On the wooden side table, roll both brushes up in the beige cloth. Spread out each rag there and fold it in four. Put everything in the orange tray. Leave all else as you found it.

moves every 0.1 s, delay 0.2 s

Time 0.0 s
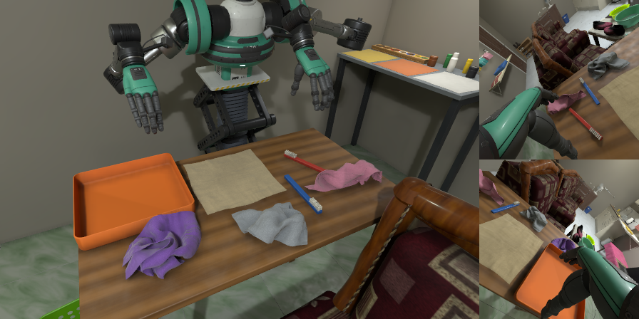C535 R439593429501600501545500411096t515488623i521606624m504606625r487607622l472604602e392591509 L545586448500600499455501589096t515512623i521394624m504394625r487393622l472396602e598558525

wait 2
L501500501 B500499500
L502500501 B500498500
L504500502 B500496500
L504499502 B500495500
L505499503 B500494500
L506500503 B500493500
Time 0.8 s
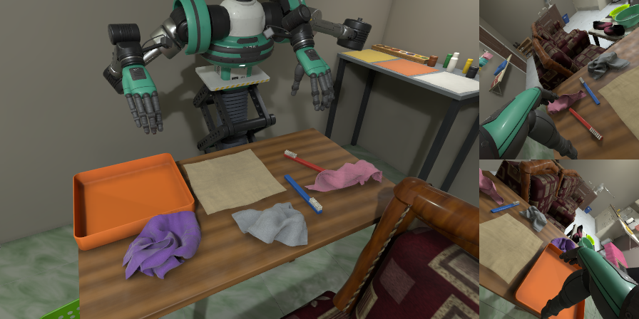C535 R439593428501600501545500411096t515488623i521606624m504606625r487607622l472604602e391591508 L545586448500600499455501589096t515512623i521394624m504394625r487393622l472396602e598558525

L508500504 B499492500
L509500504 B499491500
L509499505 B499490500
L510499505 B500488500
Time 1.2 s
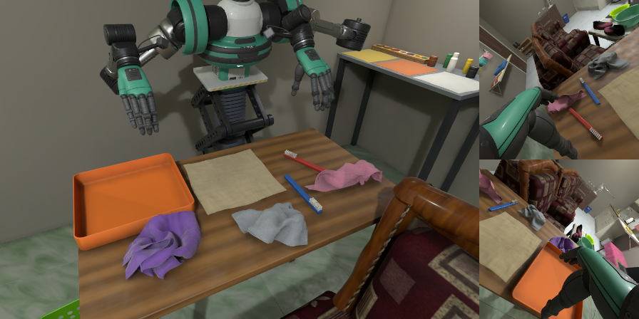C535 R436593427501600501545500411096t515488623i521606624m504606625r487607622l472604602e388591507 L546586448500600499455501589096t515512623i521394624m504394625r487393622l472396602e597558526

L511500505 B500487500
L512500505 B500487500
L513500506 B500487500
L514499507 B499486500
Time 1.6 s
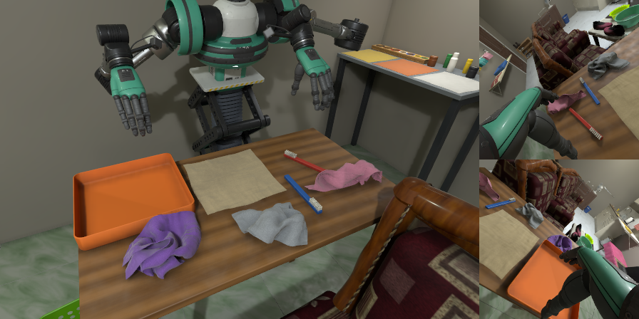C535 R431593425501600501545500411096t515488623i521606624m504606625r487607622l472604602e384591505 L545586448500600499455501589096t515512623i521394624m504394625r487393622l472396602e596559527

L514500508 B499484500
L514500507 B499484500
L514499507 B500483500
L515499507 B500483500
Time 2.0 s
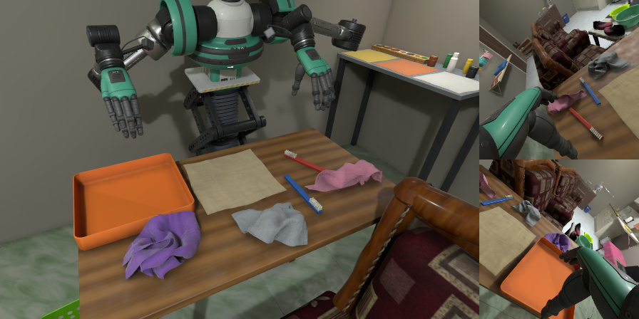C535 R426593422501600501545500411096t515488623i521606624m504606625r487607622l472604602e378591502 L546586449500600499455501589096t515512623i521394624m504394625r487393622l472396602e594560530

L517500508e510497515 B500482500
L516500508 B499482500
L516499508 B499482500
L516499508 B499482500
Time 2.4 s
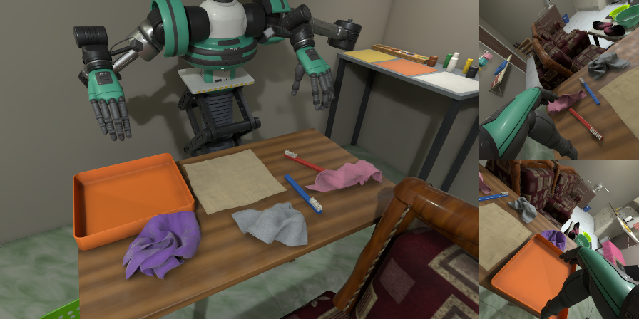C535 R420593419501600501545500411096t515488623i521606624m504606625r487607622l472604602e372591499 L546586449500600499455501589096t515512623i521394624m504394625r487393622l472396602e592559532

L517500508 B499482500
L518501508 B499481500
L517500508 B500481500
L516499508 B500482500
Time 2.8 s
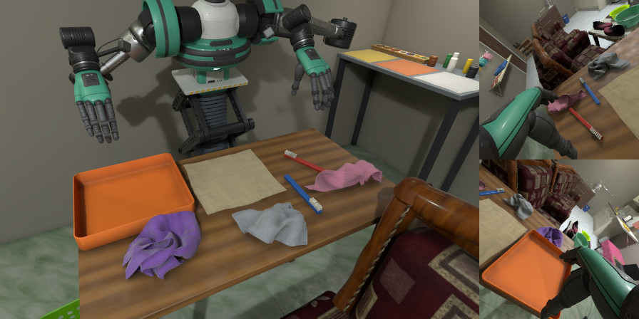C535 R413593416501600501545500411096t515488623i521606624m504606625r487607622l472604602e365591496 L546586449501600499455501589096t515512623i521394624m504394625r487393622l472396602e588559535

L516499508 B499482500
L517500508 B499482500
L516500508 B499482500
L515500507 B500483500
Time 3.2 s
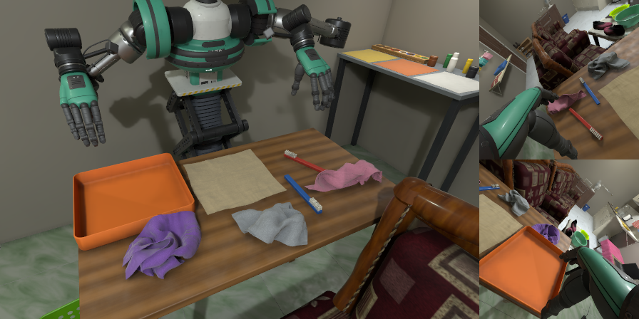C535 R406593413501600501545500411096t515488623i521606624m504606625r487607622l472604602e358591493 L546586449500600499455501589096t515512623i521394624m504394625r487393622l472396602e584560539

L515500507 B500484500
L515499507 B500485500
L514500507 B499485500
L513500507 B499485500
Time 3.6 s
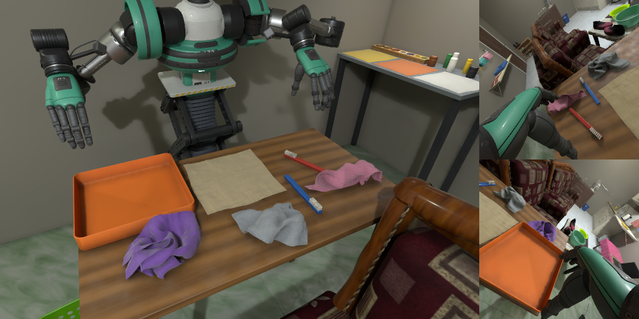C535 R400593410501600501545500411096t515488623i521606624m504606625r487607622l472604602e352591490 L546586449501600499455501589096t515512623i521394624m504394625r487393622l472396602e580560541

L512499506 B499486500
L511499505 B500487500
L511500505 B500488500
L511500505 B500489500
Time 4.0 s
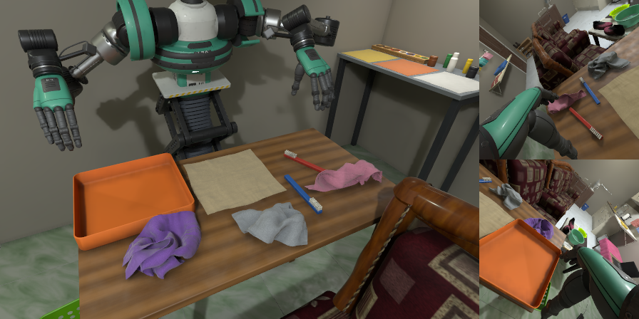C535 R395593408501600501545500411096t515488623i521606624m504606625r487607622l472604602e348591488 L546586449501600499455501589096t515512623i521394624m504394625r487393622l472396602e577559543

L509500505e502496509 B499490500
R500499501 L508500505e502495509 B499491500
L507500504 B500493500
L506499503 B500494500
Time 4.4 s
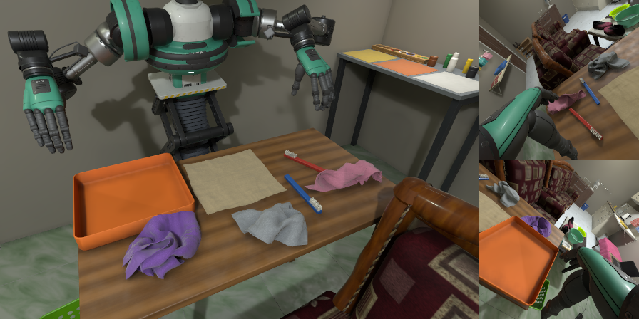C535 R391593406501600501545500411096t515488623i521606624m504606625r487607622l472604602e343592486 L546586449501600499455501589096t515512623i521394624m504394625r487393622l472396602e573558546

L506500502 B500495500
L505500501 B500495500
L502499501
L501499501 B500498500
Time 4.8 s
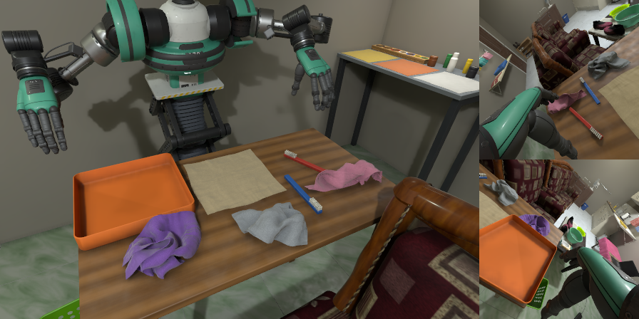C535 R389593405501600501545500411096t515488623i521606624m504606625r487607622l472604602e341592485 L546586449501600500455501589096t515512623i521394624m504394625r487393622l472396602e571558547

hold
hold
hold
hold
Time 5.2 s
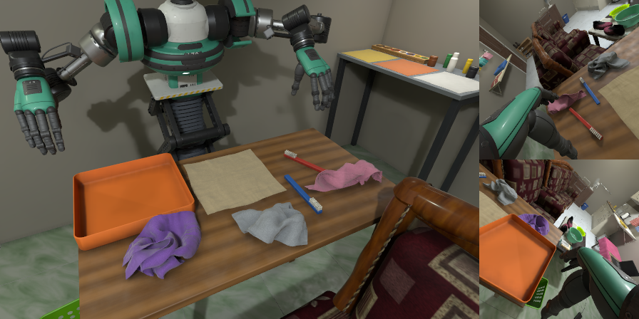C535 R388593405501600501545500411096t515488623i521606624m504606625r487607622l472604602e341592485 L546586449501600499455501589096t515512623i521394624m504394625r487393622l472396602e570558547

L499501497500503500500r500502500l500502501
L498503494500507500500t500492502i500504501m500502500r500505500l500503502
L497505491500510500500t500498501i500502501r500502500l500501501
L496505491500511500500t500496501i500505501m500505500r500505500l500502501
L496506490500512500500t500498500i500504500m500505500l500503502
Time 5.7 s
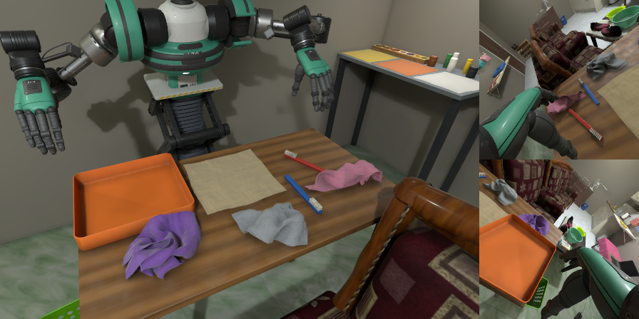C535 R388593405501600501545500411096t515488623i521606624m504606625r487607622l472604602e341592485 L545587447501600499460501592096t515508624i521397625m504395625r488397622l472398603e570558546

L496507489500513500500t500495500i500506500m500505500r500505500l500504502
L496508489500513501500m500505500r500503500
L496509488500514501500t500490501i500504501m500503500r500505500l500503501
L496509488500515500500t500498500i500502500r500502500l500499500
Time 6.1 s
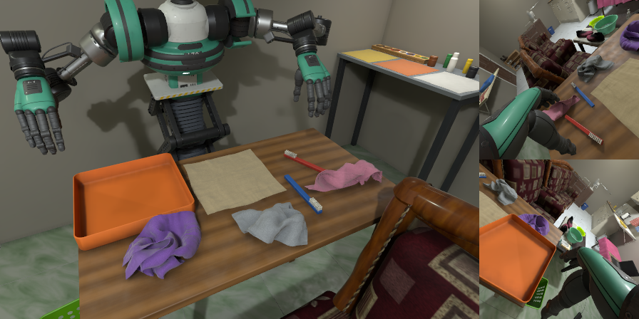C535 R388593405501600501545500411096t515488623i521606624m504606625r487607622l472604602e341592485 L544590443501600500477500597088t515504624i521403625m504400625r488401622l472402606e570560544

L496510487499515500500t500496500i500505500m500505500r500505500l500501500
L496511487499516500500i500503499l500503501
L496511487500516501500t500497500i500504500m500505500r500505500l500502501
L496511487500516500500i500501500m500501500l500504502
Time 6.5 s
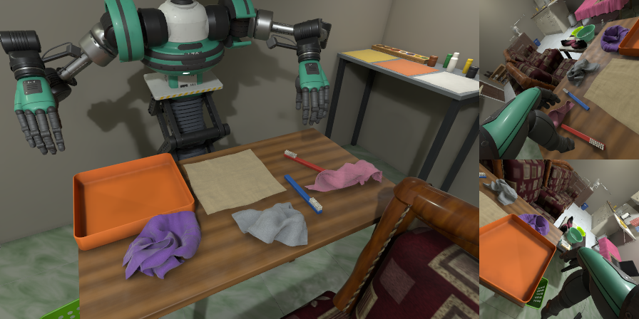C535 R388593405501600501545500411096t515488623i521606624m504606625r487607622l472604602e341592485 L542594438500600500497500600078t515499625i521408625m504405625r488406622l472404606e569562541

L496512486500517500500t500488500i500507501m500503500r500505500l500506502
L496513487500517500500t500499500i500502500r500502500
L497513487499517501500t500497500i500504500m500505500r500505500l500505501e496503487
L497513487499516500500t500499500i500503500m500505500e495504486
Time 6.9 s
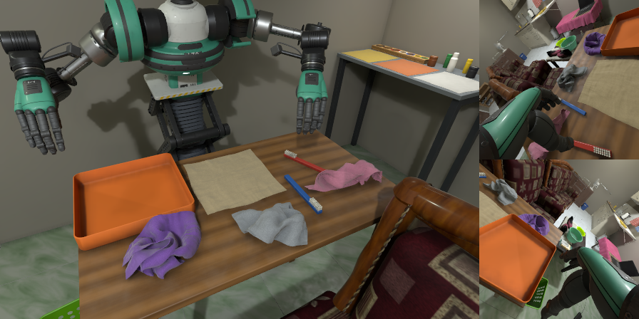C535 R388593405501600501545500411096t515488623i521606624m504606625r487607622l472604602e341592485 L541599432500600500521500598066t515492625i521412626m504409625r488411622l472410609e567565535

L498513487500516500500i500504500m500505500r500505500l500504500e494505484
L497513488500516500500t500497500i500504500m500505500
L498513488500516500500t500497500i500504500m500505500r500505500l500504500
L498513489499516500500t500497500i500504500m500505500
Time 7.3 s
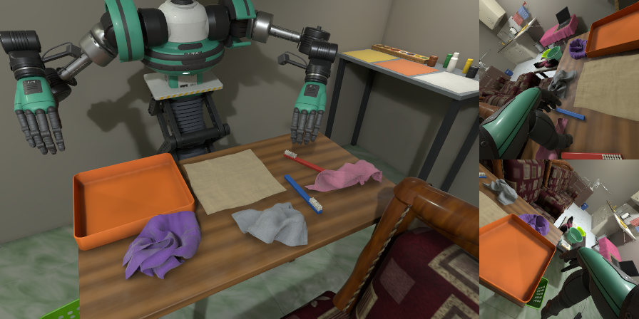C535 R388593405501600501545500411096t515488623i521606624m504606625r487607622l472604602e341592485 L539604427500600500543500590060t515491625i521416626m504415625r488416622l472415609e565567529

L498513489499515500500t500497500i500505500m500505500r500505500l500504500
L499515490500515500500t500497500m500504500
L499516490500515500500t500496500i500504500m500505500r500504500l500504500
L500518490500516500500t500496500i500503500
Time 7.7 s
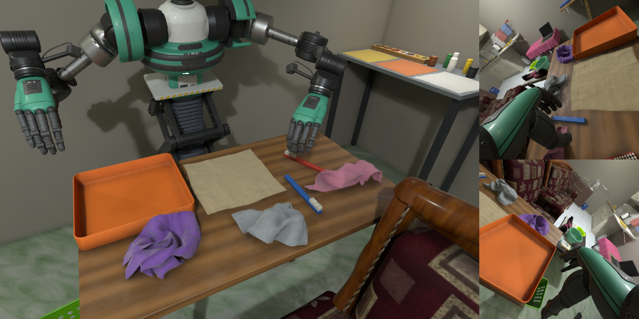C535 R388593405501600501545500411096t515488623i521606624m504606625r487607622l472604602e341592485 L539610422500600500561500579051t515487625i521422626m504421625r488421622l472419609e561570522

L500519489500516500500t500495500i500504500m500505500r500504500l500504500
L500521489500516500500t500496500m500503500
L500521490499516500500t500494499i500504499r500504500l500505500
L500520491499515500500t501481496i500511498m500505499r500503500
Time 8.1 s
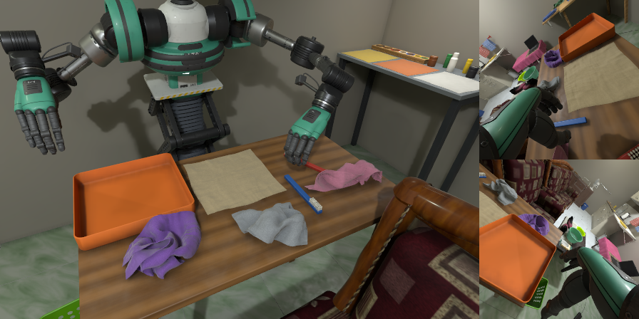C535 R388593405501600501545500411096t515488623i521606624m504606625r487607622l472604602e341592485 L538617418500600501577500563041t515482625i521426626m504426625r488425622l472423609e554572512

L500518491499513500500t500496500i500505500m500505500r500504500l501504500
L500516492500511499500i500499500m500501500r500503500
L500512494500509499500t500494499i500503500m500503500
L500507497t499501500i500499500m500501500l500501500
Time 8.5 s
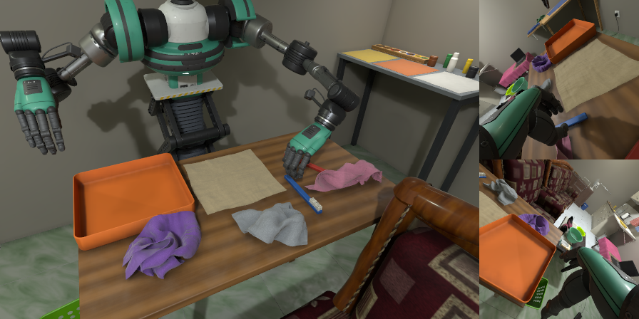C535 R388593405501600501545500411096t515488623i521606624m504606625r487607622l472604602e341592485 L538626414499600500588501547024t516472623i521433625m504431625r488430622l472428609e545572503

L500503500500502500500t500494499i500503500m500502500
L501500501t499505501i500498500m500499500
Lt500504501
hold
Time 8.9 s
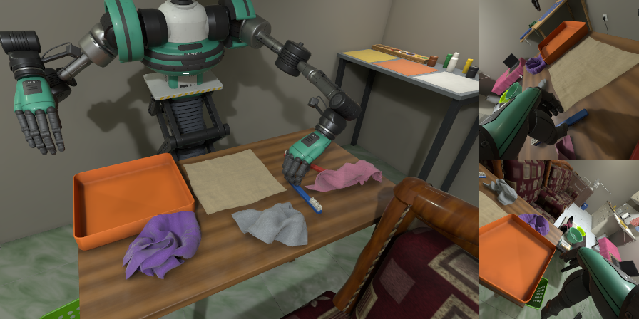C535 R388593405501600501545500411096t515488623i521606624m504606625r487607622l472604602e341592485 L538628413500600500591500541022t515470623i521434625m504432625r488431622l473429609e542572500

hold
L500500500
L500502500i500500501
L500504500
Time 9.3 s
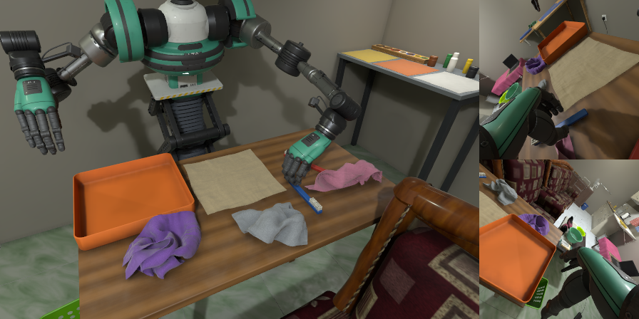C535 R388593405501600501545500411096t515488623i521606624m504606625r487607622l472604602e341592485 L538628413500600500591500541028t515475624i521432625m504431625r488431622l473429609e542572500

L500506500
L500506500
L500506501
L500506501
